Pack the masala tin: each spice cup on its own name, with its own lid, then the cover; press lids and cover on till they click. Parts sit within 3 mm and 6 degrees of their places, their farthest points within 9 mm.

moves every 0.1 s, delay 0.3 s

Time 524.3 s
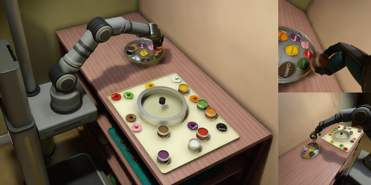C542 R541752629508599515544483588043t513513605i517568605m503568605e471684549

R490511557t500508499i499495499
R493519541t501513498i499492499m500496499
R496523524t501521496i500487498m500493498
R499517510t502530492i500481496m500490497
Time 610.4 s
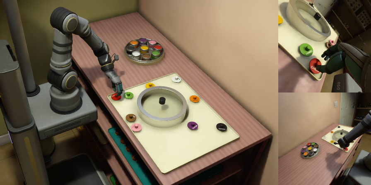C542 R489771549505599491555490417027t513520604i518560605m503560606e439665534

Rt500503500i500495500m500494500
Rt499503500i500494500m500494500
Rt500504500i500494500m500494500
Rt500504500i500494500m500499499
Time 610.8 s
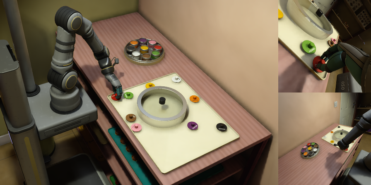C542 R490775549505599490555489417016t513525604i518554605m503553606e442667539

R500501499t499500500i500494500
Rt500504499i500497499m501496499
R500499499t500508497i499495497m501494498
R501492499500499500500t501512496i499494496m500493498
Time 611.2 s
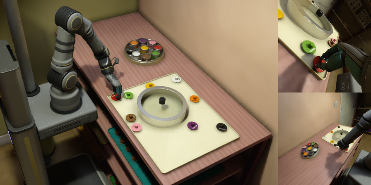C542 R490775549505599491555489417010t513526605i518548606m503550606e442667539

R502482501500498500500t501510497i499495498m500495498
R505469508500494500500t500508498i500497499m500496498
R509461518500490500500
R516462531500485500500
